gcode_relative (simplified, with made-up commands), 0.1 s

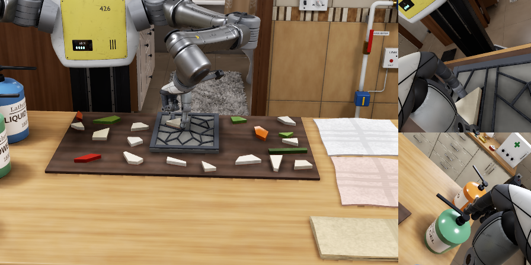R 614 -239 321, 0 0 -100, 100 0 0, 104, tips 9 -10 133, 25 112 135, 7 113 135, -11 113 131. L 588 241 45, 0 0 -100, 91 42 0, 28, tips 13 -19 134, 16 -80 135, 7 -48 68, -11 -47 60. Base. Camera 2103 89 733, -89 13 -43, 13 99 1

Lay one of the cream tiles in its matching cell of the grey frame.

T2 G91 G1 X-0.2 Y-0.4 Z-0.5 A0.0 B0.0 C0.0 S29.3
T2 M100 (thumb) 0.0 2.0 0.0
T2 M100 (index) 0.0 -2.1 0.0
